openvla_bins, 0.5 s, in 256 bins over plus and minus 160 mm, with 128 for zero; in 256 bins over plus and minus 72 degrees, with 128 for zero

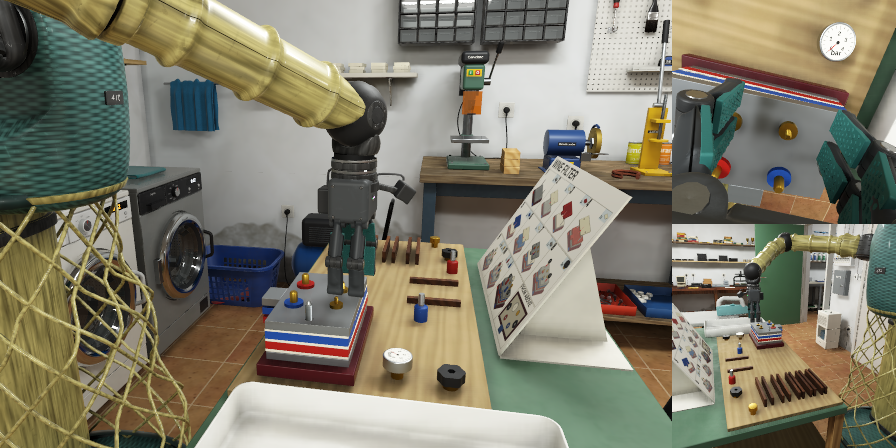R 24 75 712, 0 96 26, -25 25 -93, 74. Base. Camera 1266, 0 -96 -27

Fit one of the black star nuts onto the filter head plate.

184 152 98 128 51 107 120 128 128 128
